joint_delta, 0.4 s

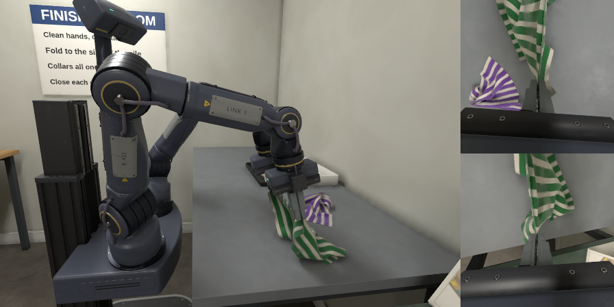R joints 36 11 38 96 -30 62 -81, 473 -311 134, 26 -1 -96, 97 0 26, 2. L joints -44 51 11 63 -34 76 -30, 472 -160 132, 26 1 -96, -96 0 -26, 2. Torso joints 369. Base. Camera 228 -818 401, 15 96 -22, 99 -15 1

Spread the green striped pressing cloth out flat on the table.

R532456481613527454482501 L498477510621525448558502 B500500500
